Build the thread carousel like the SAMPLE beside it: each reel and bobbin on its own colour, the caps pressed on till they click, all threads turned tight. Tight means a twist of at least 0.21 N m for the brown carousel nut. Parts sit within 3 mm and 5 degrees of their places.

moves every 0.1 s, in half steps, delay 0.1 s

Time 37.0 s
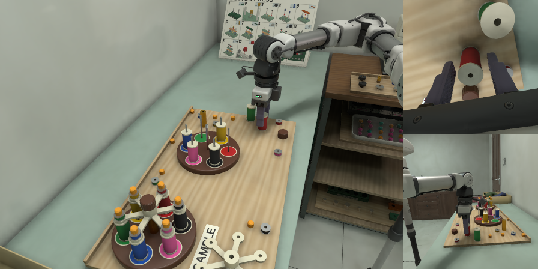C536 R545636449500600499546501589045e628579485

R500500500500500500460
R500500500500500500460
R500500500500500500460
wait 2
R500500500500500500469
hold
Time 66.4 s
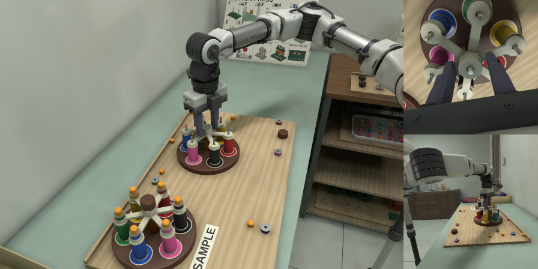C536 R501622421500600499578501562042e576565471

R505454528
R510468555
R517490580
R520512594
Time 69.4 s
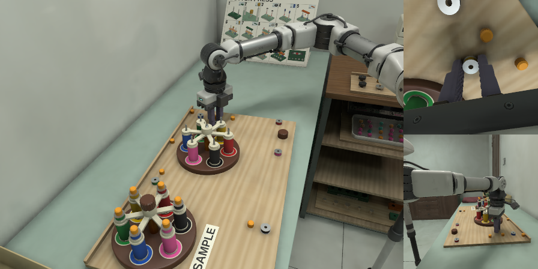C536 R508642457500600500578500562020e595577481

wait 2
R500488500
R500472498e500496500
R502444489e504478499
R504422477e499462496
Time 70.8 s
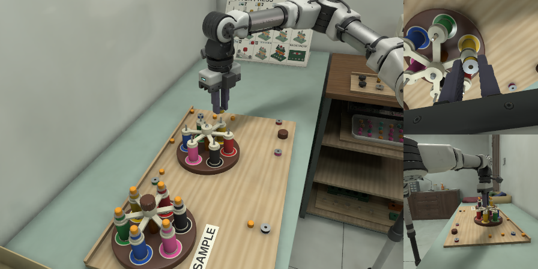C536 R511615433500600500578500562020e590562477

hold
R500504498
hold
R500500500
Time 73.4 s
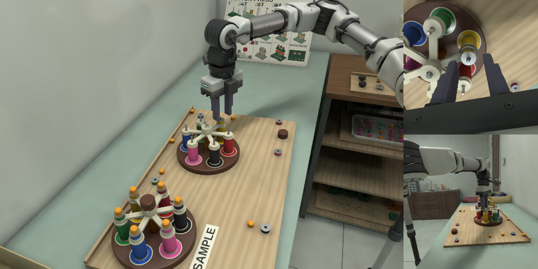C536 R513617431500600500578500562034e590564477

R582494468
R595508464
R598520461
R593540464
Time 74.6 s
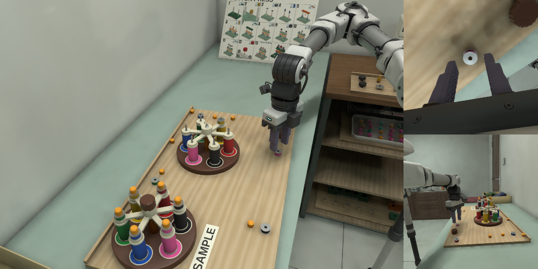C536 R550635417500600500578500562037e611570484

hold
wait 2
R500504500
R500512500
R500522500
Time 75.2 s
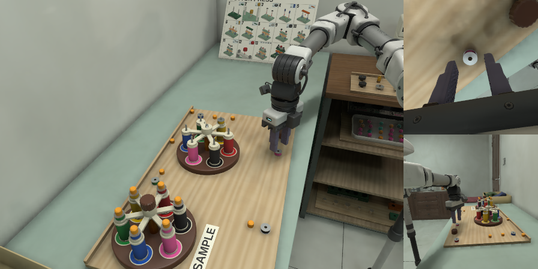C536 R550636417500600500578500562037e611570484

R498530500
R498526500
R500516500
hold
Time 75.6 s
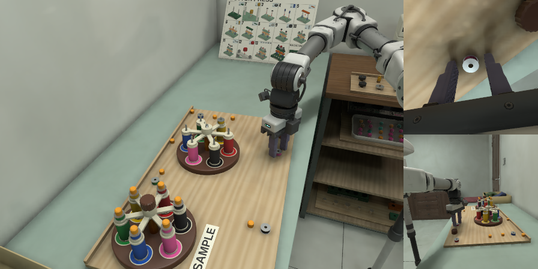C536 R550641417500600500578500563037e610573484

R500502500
R500500500498500500463
hold
hold
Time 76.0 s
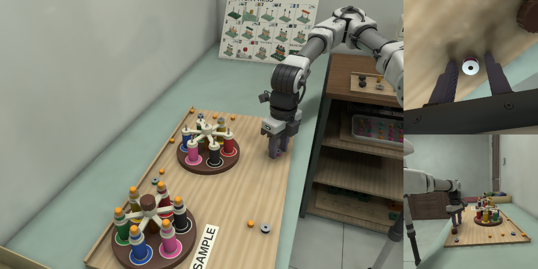C536 R550642417500600499578501563037e611573484

hold
hold
hold
hold
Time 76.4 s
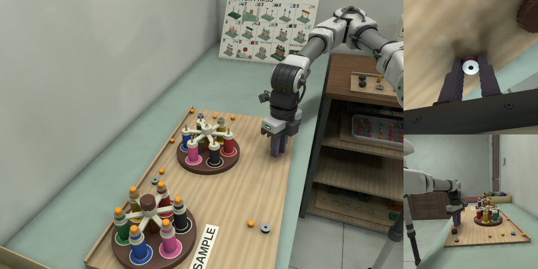C536 R550642417500600499578501563021e611573484

hold
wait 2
R500486500
R498468500
R487442498502500500500
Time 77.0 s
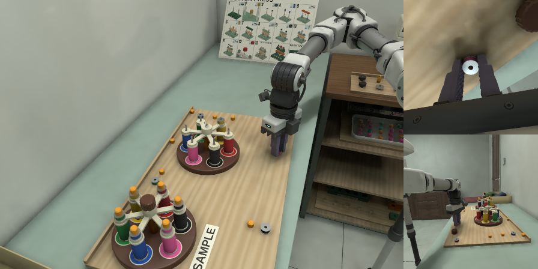C536 R550640417500600499578501563020e611573484

R475420497
R454412494
R438418493
R423430492
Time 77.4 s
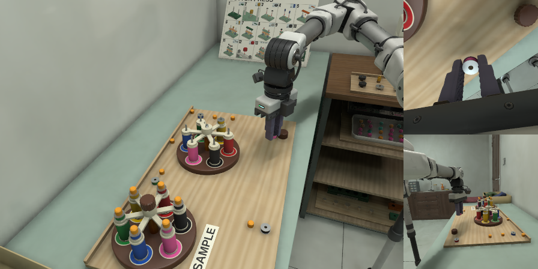C536 R543624416500600499578500562020e607565482

R415444490
R406466489500500502500
R398486489
R394496489
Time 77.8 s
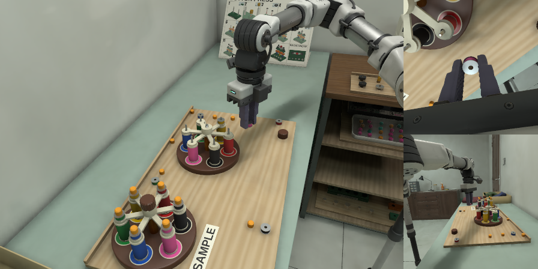C536 R525614414500600499578500563020e593559477

R394500489
R396500489
R398500489
R409502491
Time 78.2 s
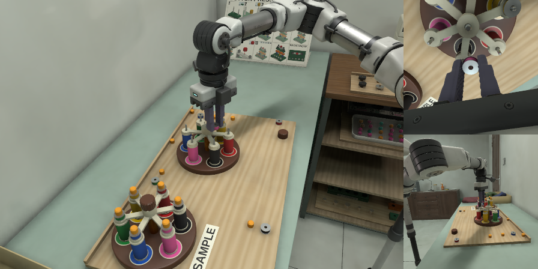C536 R503614411501600499578500562020e576559469

R426506494
R453508497
R478508500498500502500
R494506501
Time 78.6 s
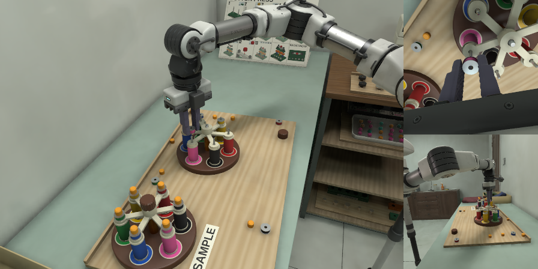C536 R490615410501600500578500562020e565561461

hold
hold
hold
R502504500
R504506499
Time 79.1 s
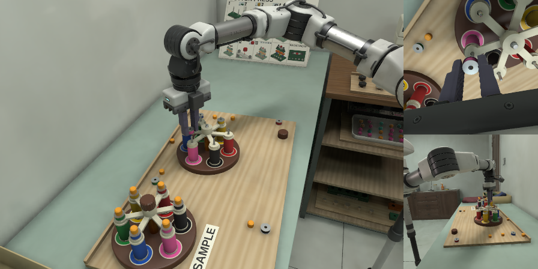C536 R490615410500600499578501562020e565561461

R504512501
R504518501
R502520502
R500520500
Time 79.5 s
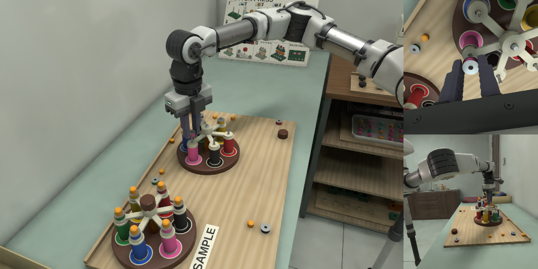C536 R490618410500600499578501562020e565563462

R498518500
R500518500
R500514500
R500510500500500500514
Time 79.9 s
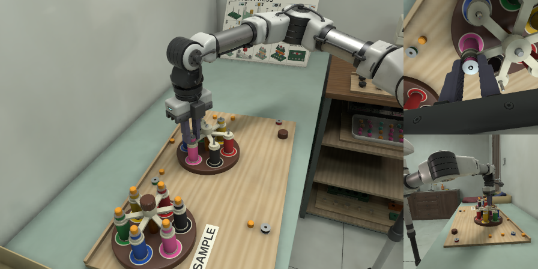C536 R490622410500600499578501562020e565564462

R500506500
hold
hold
hold
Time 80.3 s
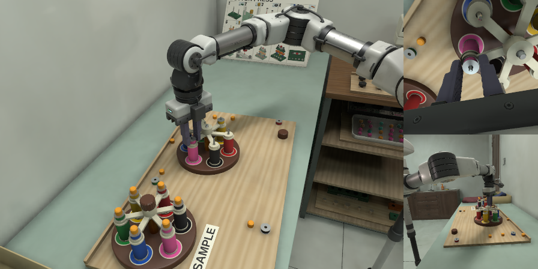C536 R490623410500600499578501562031e565565462

hold
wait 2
R500486500
R500470502502500500503
R502456512
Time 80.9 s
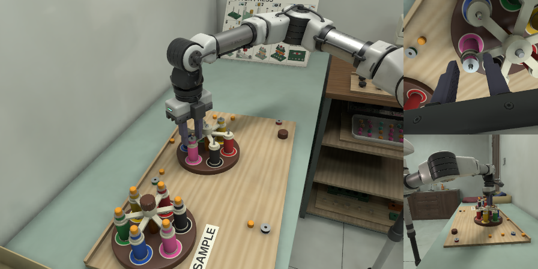C536 R490621410500600499578501562034e565565462

R503452528
R504468556
R507488580
R508498596
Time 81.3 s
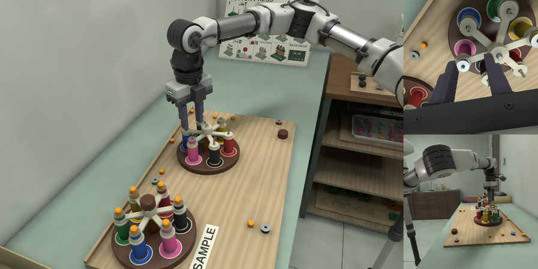C536 R491614418500600500578500562037e568561464

R509500602
R509500604
R509502604
R509514602
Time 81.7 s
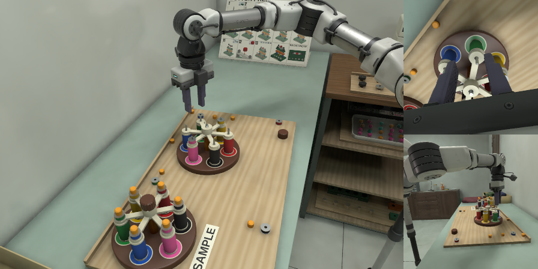C536 R493614440500600499578500562037e577562470

R508528598
R507548590
R505562582
R505572572
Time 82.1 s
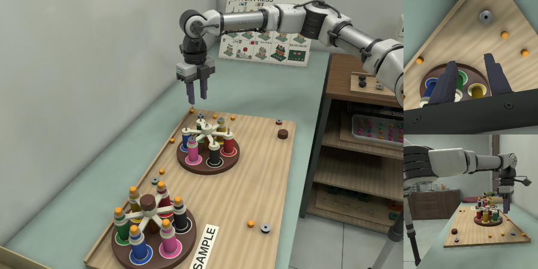C536 R495621460500600499578500562037e583566475

R506572562
R503554540
R502530520
R501512504
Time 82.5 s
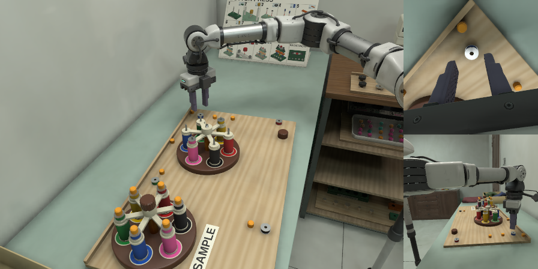C536 R495634471500600499578500563037e586573477

R500506500
R500502500
hold
hold
R500504500
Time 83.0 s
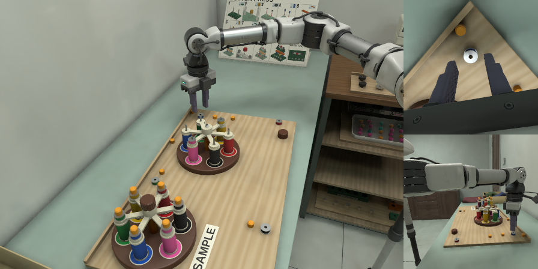C536 R496635471500600500578500562037e586574477

R500512500
R502526500
R502534500
R500528500
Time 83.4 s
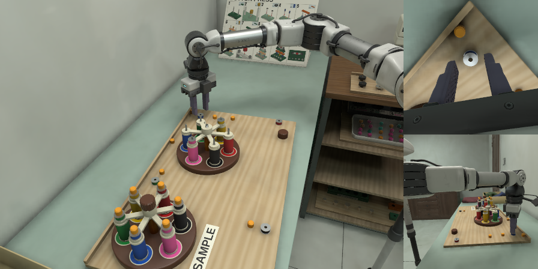C536 R496639471500600500578500562037e586575477

R500518498
hold
R500502500
hold
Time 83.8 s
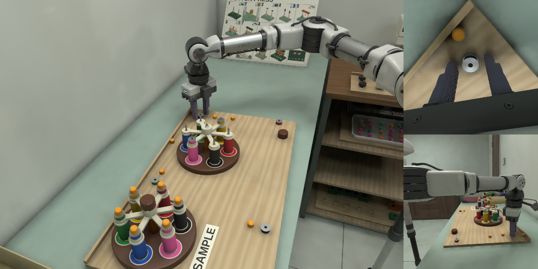C536 R496642471500600500578500562037e586577477

R500500500500500500463
hold
hold
hold
hold
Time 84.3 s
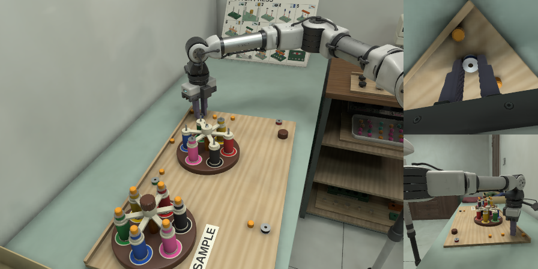C536 R496642471500600500578500562019e586577477

hold
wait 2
R500482500
R499460496
R497430482
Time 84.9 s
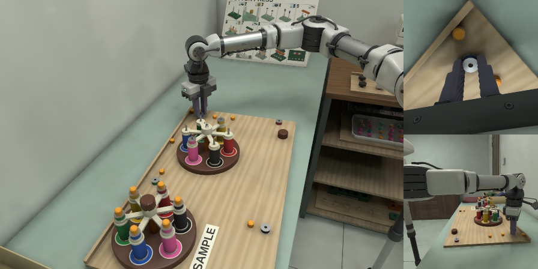C536 R496640471500600500578500562019e586577477

R493410465
R487406443
R484416426
R481436408
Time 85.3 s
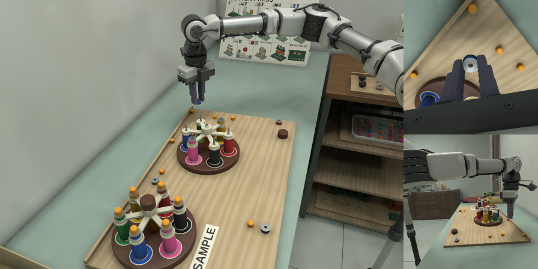C536 R494622462500600500578500562019e584568475

R479458398
R478480392
R477494390498500500500
R478502396
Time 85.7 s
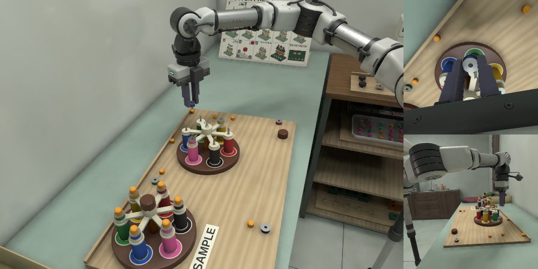C536 R490614441500600500578500562019e576562470

R481504412
R487508443
R493508475
R499506492
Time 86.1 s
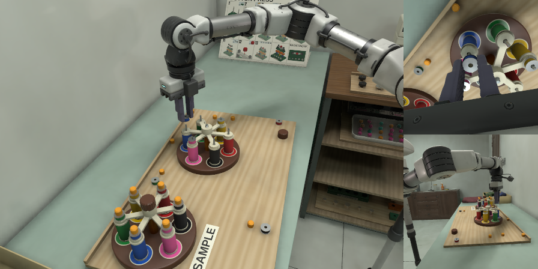C536 R486615425500600499578500562019e568562464

hold
R500502500
hold
hold
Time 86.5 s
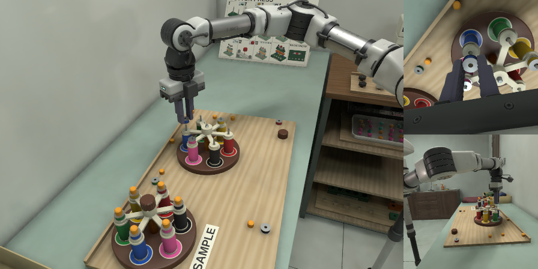C536 R486616424500600499578501562019e568562464

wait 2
R500504502
R500510502
R500516502
R500518500
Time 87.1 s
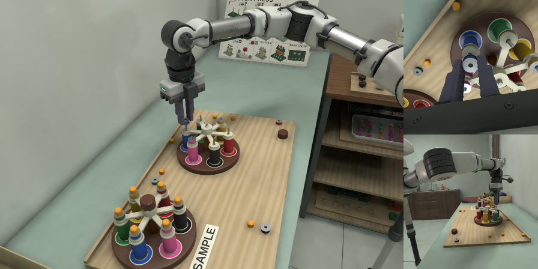C536 R486617425500600499578501562019e568563464

R500518500
R500520502
R500520502
R500516502
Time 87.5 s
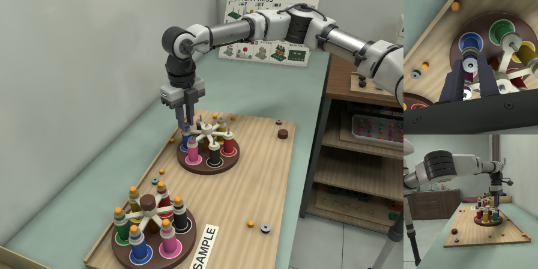C536 R486621425500600499578501562019e568565465

R500512502500500500515
hold
hold
hold
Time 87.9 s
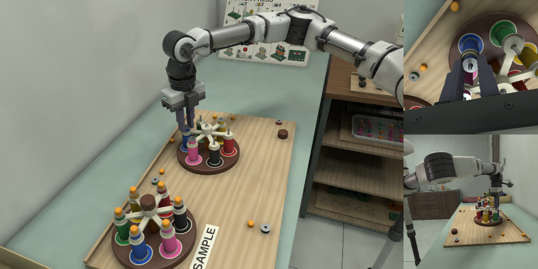C536 R486623425500600499578501562019e568566465

hold
hold
hold
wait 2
R500484498
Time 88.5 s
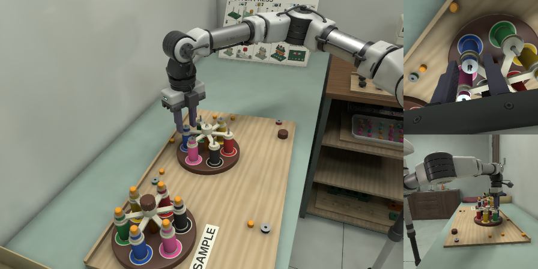C536 R486623425500600499578501562034e568566465

R502466500502500500503
R515454505
R533456514
R562472525
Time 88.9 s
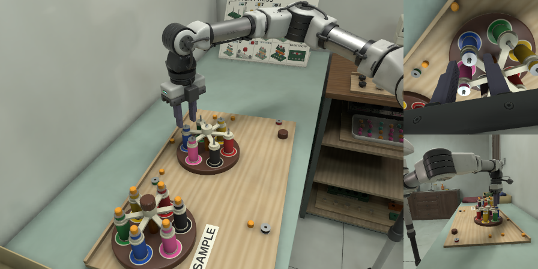C536 R487617425500600500578500562037e569563465

R586492537
R600500542e591506552
R604502543
R606502543
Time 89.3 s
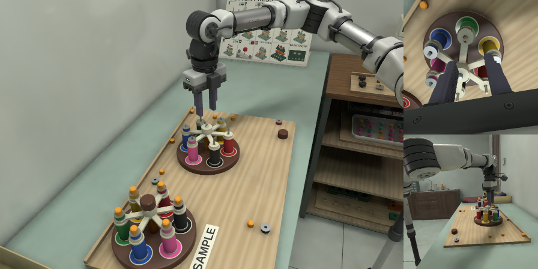C536 R503613432499600500578501562037e584561474

R606502543
R604502543499500496500
R604504543
R602512542
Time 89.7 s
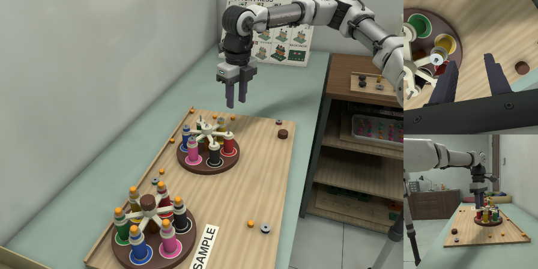C536 R525613441499600500578501562037e606562481

R599524540
R593544537
R584564535
R573576533
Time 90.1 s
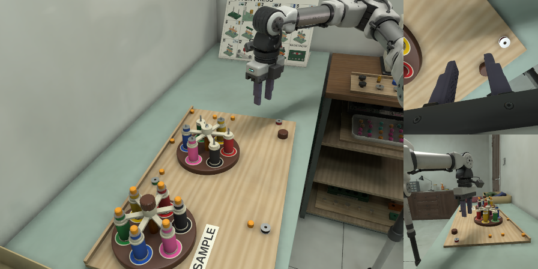C536 R546618450500600500578501562037e629567484

R564576529
R542558517
R522536508
R507518503
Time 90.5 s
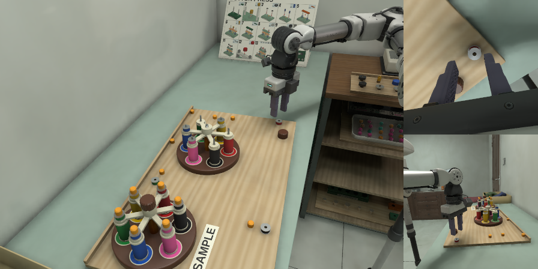C536 R559633455500600499578501562037e645575482

hold
hold
R500500500
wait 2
R500506500
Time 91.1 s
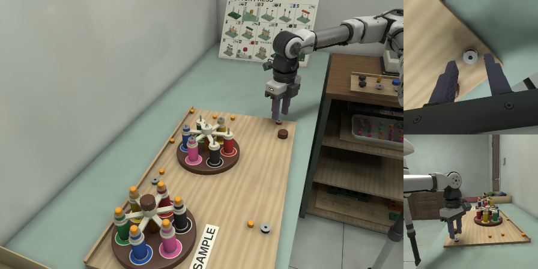C536 R559635456500600500578500562037e646577482

R498512502
R498524502
R500532500
R500528500
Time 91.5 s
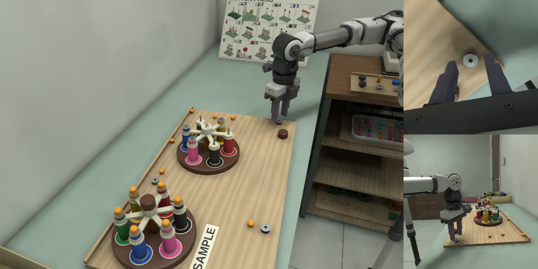C536 R559638456500600500578500562037e646578482

R500516500
R500508500
R500502500
hold
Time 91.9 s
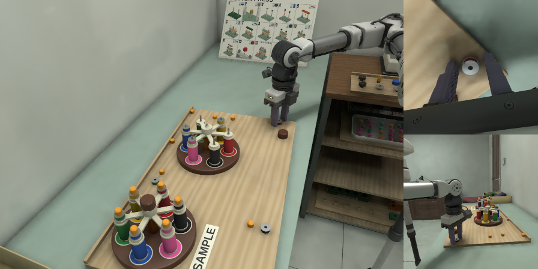C536 R559642456500600500578500562037e646580482

R500500500500500500463
hold
hold
hold
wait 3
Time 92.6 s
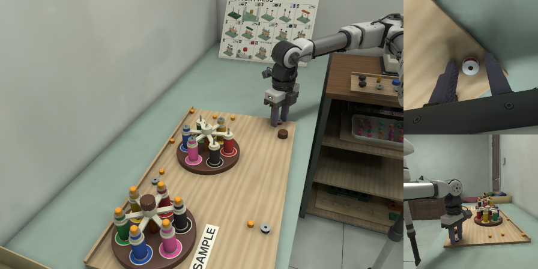C536 R559642456500600500578500562035e646580482

hold
hold
hold
R500482500
R498462498
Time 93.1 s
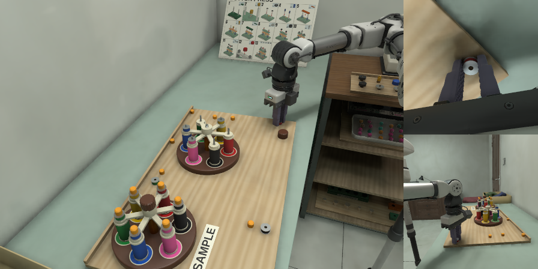C536 R559642456500600500578500562020e646580482

R488432488
R473410477
R456406463
R444416452
